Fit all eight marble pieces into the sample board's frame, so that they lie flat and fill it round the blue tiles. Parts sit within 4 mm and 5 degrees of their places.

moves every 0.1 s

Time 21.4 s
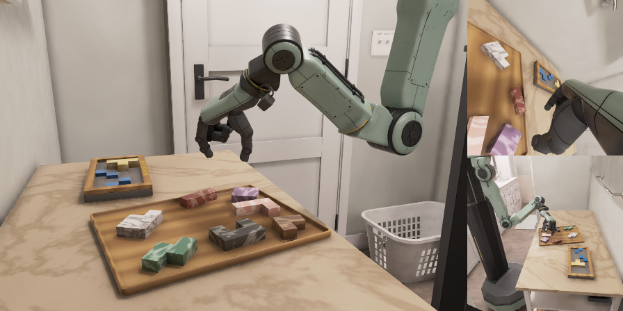C514 R497549452507592538403497526040t519515648i519596650m508553590r487548580e591537460

R526522482509490497500
R519524487506493498500
R510522493503496499500
R503518498
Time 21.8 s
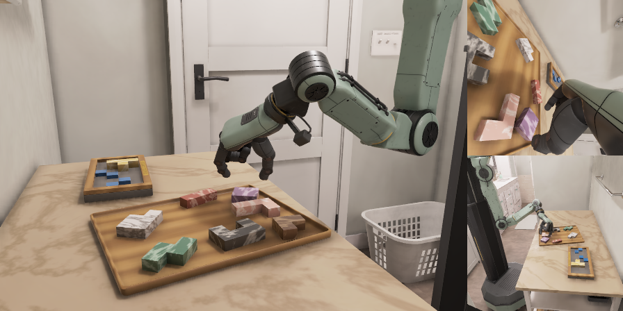C514 R506558446505587549401498514040t519515648i519596650m508553590r487548580e600538463

R500510500
R500503500
hold
hold
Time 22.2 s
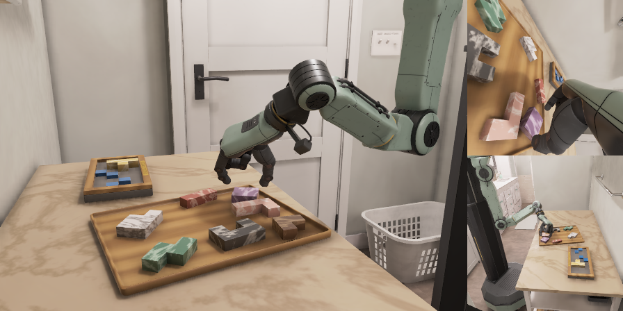C514 R506561446505587548401498514040t519515648i519596650m508553590r487548580e601539464

R500505500
R500510500
R501512500
R501511500t500502500i500498500
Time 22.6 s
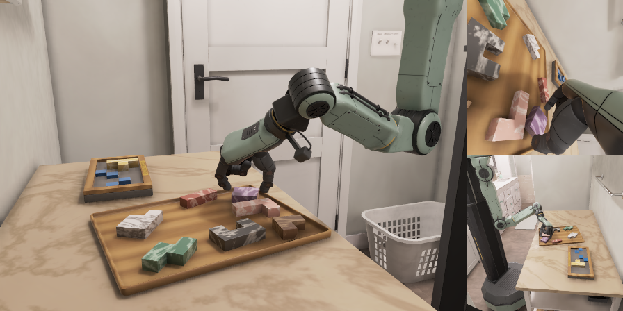C514 R506565446505587548401498514040t519516648i519596650m508553590r487548580e602539464

R500510500500499500500t500505500i500495500
R499509500
R500505500t500504500i500495500
Rt500504500i500495500
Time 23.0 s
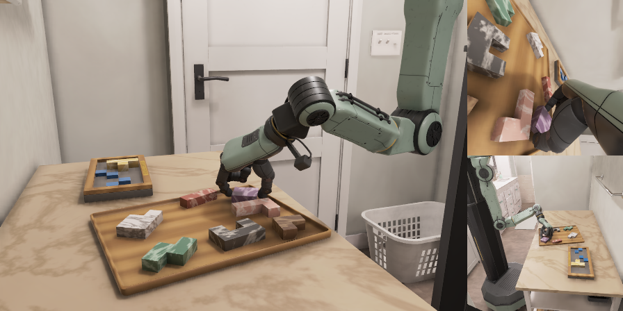C514 R506568446505587548401498513033t519520649i519592650m508553590r487548580e603539465

R500500500t501505500i501495500
Rt502519497i503481497m500500497r500501497
Rt503532492i505468492m500499496r500500496
Rt504537490i506464489
Rt504538489i506462488m500500496r500500497
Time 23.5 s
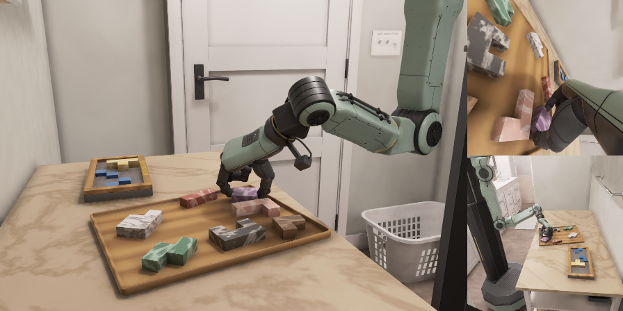C514 R506568446505587548401498513029t519522648i520590650m508552586r487548576e603539465

R500498500m500500496r500500497
R499491501m500500496r500500497
R494482504m500500496r500500497
R483477513500498500500m500500496r500501497
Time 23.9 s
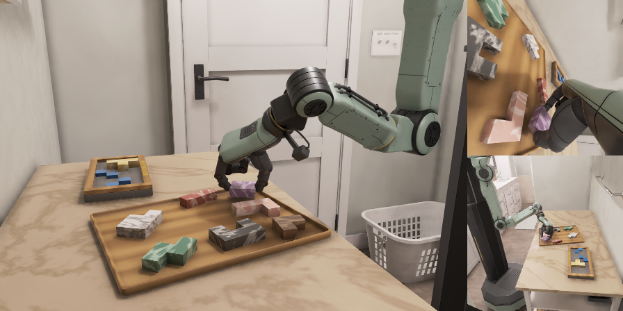C514 R504563448504588548401498513029t519523649i522590650m508552580r487549572e601539464

R471478523500495500500
R464482530500494500500m500501497r500501497
R460486532500494500500
R459489533500494500500
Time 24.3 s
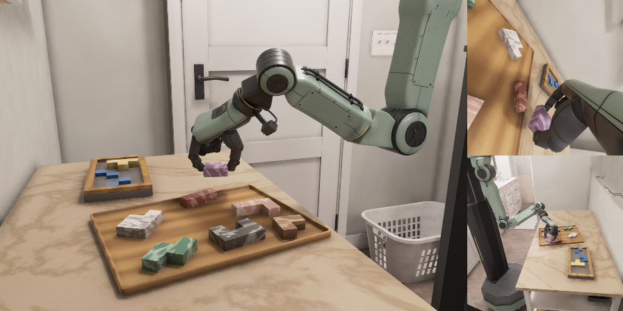C514 R487556461501588548400499504030t519523649i522590650m508553577r487550569e593538462

R458490533501493501500t505538489m500501498r499501498
R458491533501493501500
R459493533500493501500
R458494533500493501500
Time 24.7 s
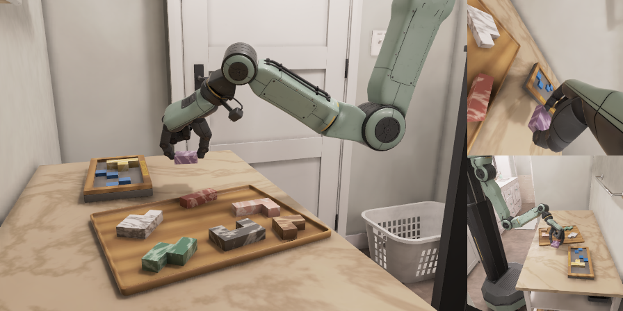C514 R469553476496588548400499494030t520523649i522590650m508554575r486551567e581535463

R458495533500493501500
R458496534500493501500
R458497534500493502500
R458498533500494502500
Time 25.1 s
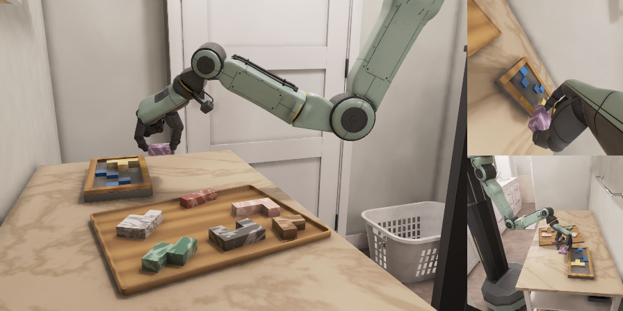C514 R450551491491588548401499484030t520523649i522590650m508554575r486551567e566531468

R458500533500494501500
R459502533500493501500
R461504531500493501500
R466507527500494501500
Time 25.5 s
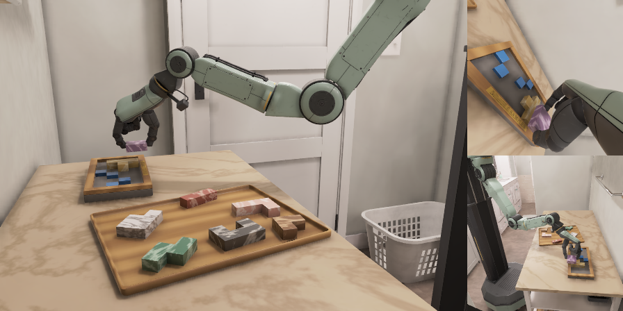C514 R432553505487588547403499475030t520523649i522590650m508554575r486551567e551523476

R472509522500495501500
R482512514
R491513506500498502500t505538489i503462488r500501500
R497508501
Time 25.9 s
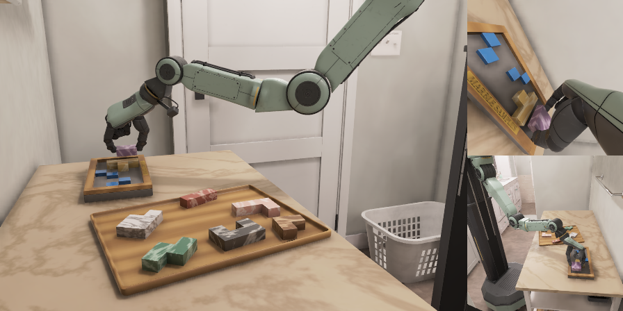C514 R425558511484587546404499470030t521522649i520589650m508554575r486551567e545518480

R500503499
R500500499500500500500
hold
hold
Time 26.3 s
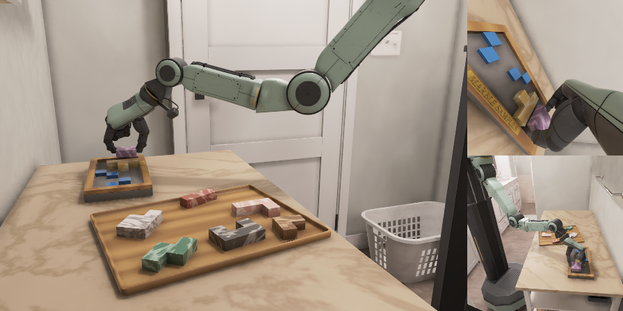C514 R425558511484587546404499470030t523522649i519589650m508554575r486552567e545518480

R501500500502496499500
R501500500504494498500
R500500500503496498500t501538489
R500501499
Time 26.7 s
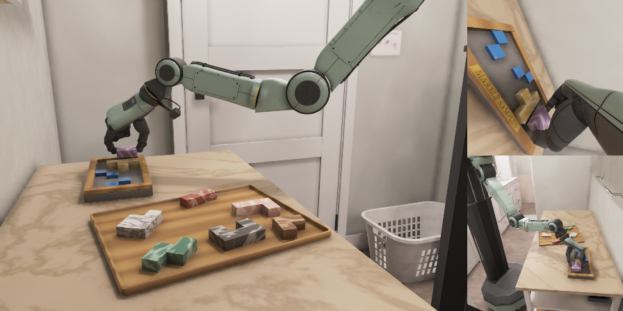C514 R425558511484586549406502465030t523522649i519589650m508554575r486552567e545517480

hold
R500502500
R500503500
R501504500
